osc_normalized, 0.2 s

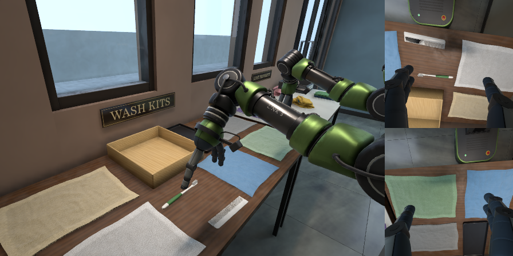R 380 -360 233, 0 0 -100, 0 100 0, 126, tips 0 -75 146, 12 74 147, -12 74 147. L 398 220 203, 10 0 -99, -1 100 0, 126, tips 0 75 145, 12 -74 147, -12 -74 147. Base. Camera 120 620 546, 57 -71 -41, -77 -64 4

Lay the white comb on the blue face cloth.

[0.001, -0.002, -0.001, 0.000, 0.000, 0.000, -1.00, 0.000, 0.000, 0.000, 0.000, 0.000, 0.000, 0.000, 0.000, 0.000, 0.001, -0.002, 0.000, 0.000, 0.000, 0.000, -1.00, 0.000, 0.000, 0.000, 0.000, 0.000, 0.000, 0.000, 0.000, 0.000, 0.225, -0.167, -0.002]
